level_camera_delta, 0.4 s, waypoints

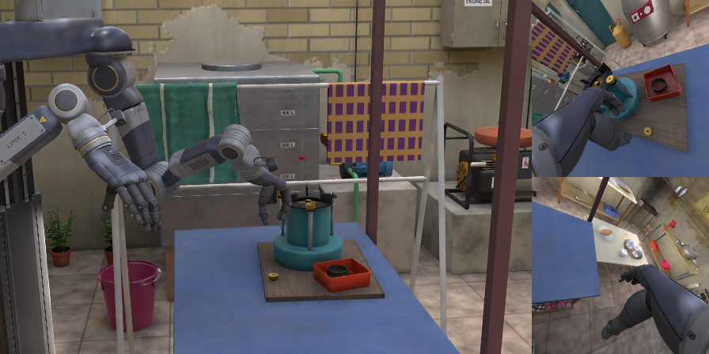R -254 404 1225, 0 100 0, 88 0 -48, 96, tips 15 -12 123, 21 106 124, 4 106 125, -13 107 122, -28 104 102. L 17 549 1673, -1 100 1, -74 0 -67, 38, tips 15 -20 124, 23 -73 125, 6 -73 125, -10 -41 66, -21 -40 59. Base. Camera 735, 0 26 97, 100 1 0

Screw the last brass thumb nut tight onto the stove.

R500500501500500500500 L499635498500499500499t500500500i500501500m500500500r500500500l500500500 B500500500
